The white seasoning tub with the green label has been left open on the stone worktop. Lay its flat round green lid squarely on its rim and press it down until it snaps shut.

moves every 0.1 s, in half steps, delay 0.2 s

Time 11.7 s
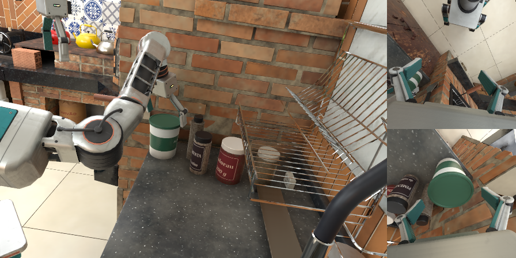C526 R487597467519594528418500557144e458577376 L397555464500600500434500575144e328505510

R479412475
R490450485
R497484494
hold
hold
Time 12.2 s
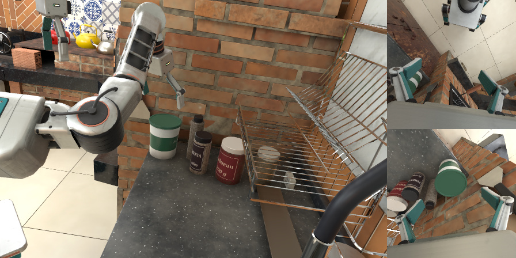C526 R483580462520594528418500557144e458565374 L397555464500600500434500575144e328505510

hold
hold
hold
hold
hold
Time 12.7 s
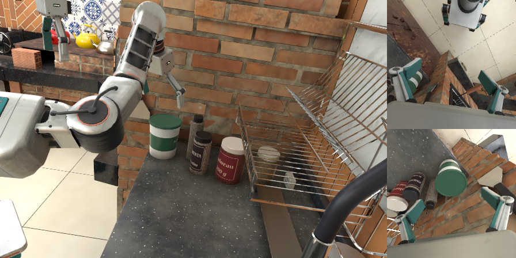C526 R483579461519594528418500557144e458564374 L397555464500600500434500575144e328505510

hold
hold
hold
hold
hold
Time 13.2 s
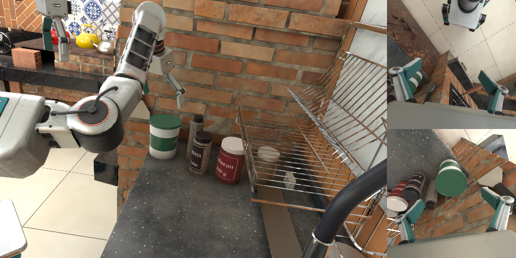C526 R483579462519594528418500557144e458564374 L397555464500600500434500575144e328505510

hold
hold
hold
hold
hold
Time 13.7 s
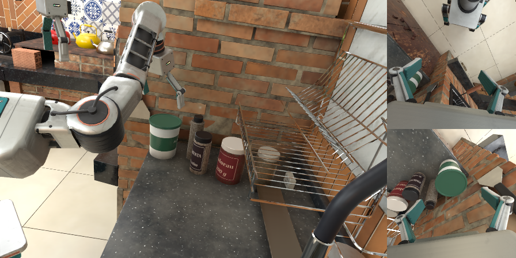C526 R483579462519594528418500557144e458564374 L397555464500600500434500575144e328505510

done
